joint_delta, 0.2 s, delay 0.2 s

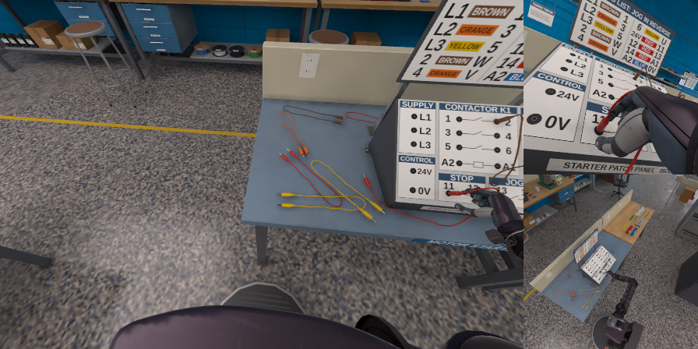R joints 59 92 -105 84 -98 -28 -145, 440 -523 98, 60 21 -77, 78 -36 51, 16, tips 13 20 104, 13 60 105, 5 37 62, -8 34 55, -18 33 50. Torso joints 721. Base. Head 6 55. Camera 122 4 581, 58 7 -82, 11 -99 0

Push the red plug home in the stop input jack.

R484454490449508477510499t500500500i500498500m500500500r500500500l500500500 B500500500
